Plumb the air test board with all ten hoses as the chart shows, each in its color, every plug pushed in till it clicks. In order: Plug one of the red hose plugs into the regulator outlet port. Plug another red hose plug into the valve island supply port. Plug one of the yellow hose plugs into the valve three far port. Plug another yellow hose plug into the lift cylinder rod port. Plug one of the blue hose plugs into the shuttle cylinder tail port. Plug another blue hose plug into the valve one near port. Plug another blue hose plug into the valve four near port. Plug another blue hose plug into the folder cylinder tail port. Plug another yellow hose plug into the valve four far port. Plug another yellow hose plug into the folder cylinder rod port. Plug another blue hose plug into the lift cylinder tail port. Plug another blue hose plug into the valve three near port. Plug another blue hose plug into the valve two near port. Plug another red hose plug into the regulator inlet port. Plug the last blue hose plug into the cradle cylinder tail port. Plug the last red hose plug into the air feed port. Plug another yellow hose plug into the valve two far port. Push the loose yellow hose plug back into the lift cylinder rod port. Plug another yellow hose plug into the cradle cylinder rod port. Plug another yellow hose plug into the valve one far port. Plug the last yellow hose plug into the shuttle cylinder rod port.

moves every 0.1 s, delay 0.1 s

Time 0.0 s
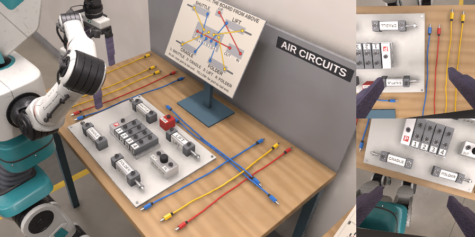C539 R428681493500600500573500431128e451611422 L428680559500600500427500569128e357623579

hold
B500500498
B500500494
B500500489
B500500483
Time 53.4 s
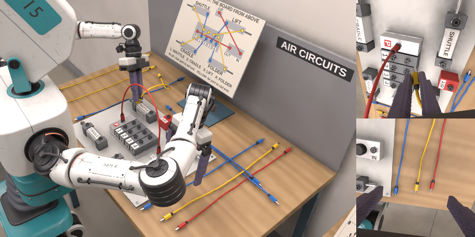C539 R508710439484598487563500423128e497649376 L466719541510591459559528576015e385662577

L512497479497511485500
L507499477497511485500
L501500476497511484500
L497502474497511485500e484510505
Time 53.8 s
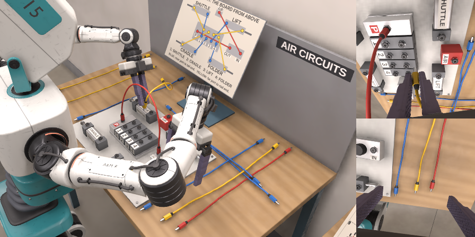C539 R508710439484598487563500423128e497649376 L471718531522585452576516563015e383667578

L496507474497510487500
L498514475497509489500
L501521481498505493500
L503523488
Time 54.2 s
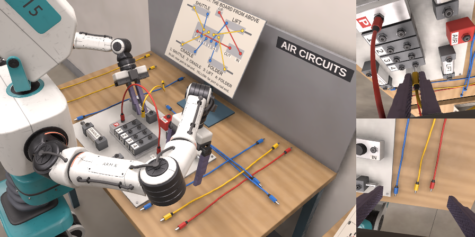C539 R508710439484598487563500423128e497648376 L470721520531578445587501550015e378673579

L503515494
L501505498500500500500
hold
hold
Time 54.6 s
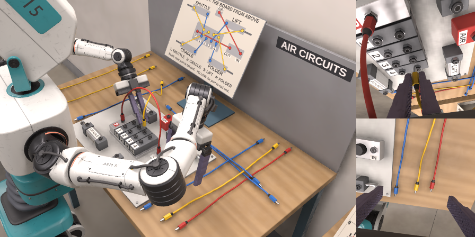C539 R508711439484598487563500423128e497648376 L471727516532576444587500549015e379676579

hold
hold
L500505501
L500510501499500500500
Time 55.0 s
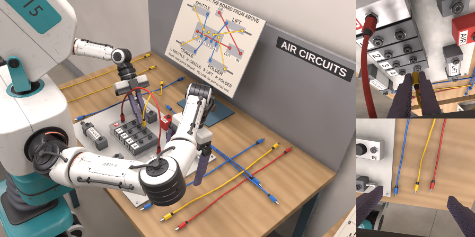C539 R508710439484598487563500423128e497648376 L471727516531576444587500549015e379676579

L500510500
L501506500
L500507500
L500508500
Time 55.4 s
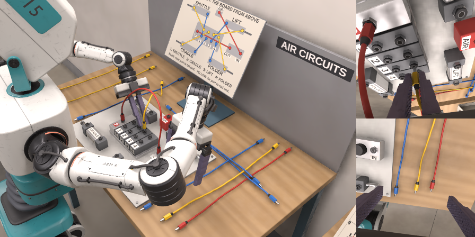C539 R508710439484598487563500423128e497648376 L471731517531576443587500549015e379678579

L500507501
hold
hold
L501503501
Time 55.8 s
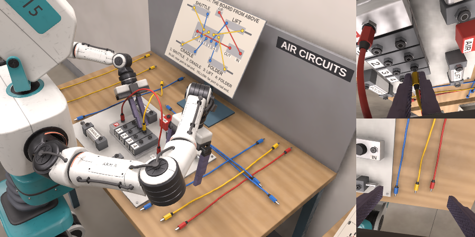C539 R508710439484598487563500423128e497648376 L471732516531576442588501548015e378680578

hold
L501505501
L501510500502500500500
L501514500e503500499
L501515500503500501500
L501517501
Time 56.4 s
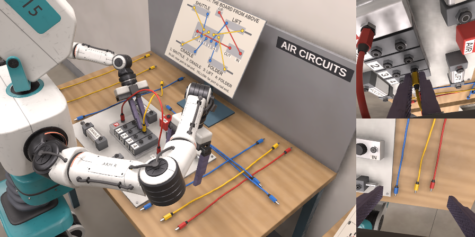C539 R508710439484598487563500423128e497648376 L471734516531576443588500548015e379679578

L501516501503499502500
L501511501
L501507502501500501500
L501504502
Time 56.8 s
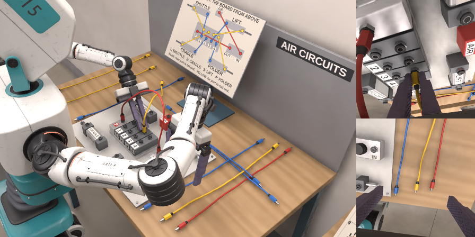C539 R507710439484598487563500423128e497648376 L471735516531577444588500548015e379679578

L501501502500499500500
L501499502
L501498502
hold
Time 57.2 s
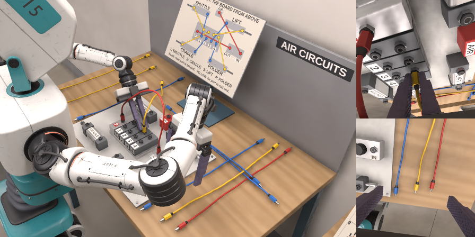C539 R508710439484598487563500423128e497648376 L471735516531576443588500548015e379680578

L501498502500500499500
hold
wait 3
L501498502500499500510
L501498502500499500509
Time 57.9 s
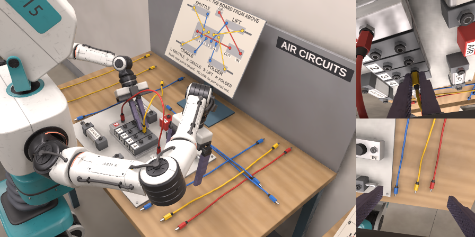C539 R508710439484598487563500423128e497648376 L471735516531576443588500548015e379680578

hold
L500499501
L497493504
L494481511
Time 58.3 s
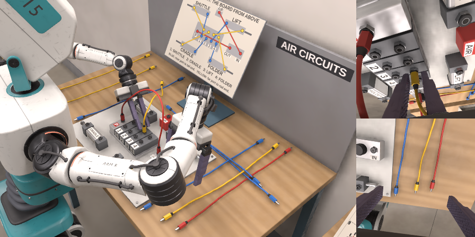C539 R508710439484598487563500423128e497648376 L471735517531576443587500549024e379680578

L493472518501498503500
L494471524502495508500
L497476526502492512500
L500483526503490514500e510477499
